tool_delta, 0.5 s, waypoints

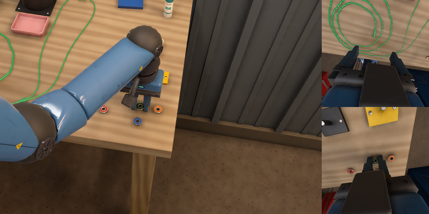R 15 852 582, 0 100 0, 99 0 -14, 21. L -395 730 663, 0 100 0, 99 0 -14, 94. Camera 866, 7 83 56, 100 -8 0

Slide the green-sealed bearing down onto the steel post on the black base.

R507496482500500500480 L500500500
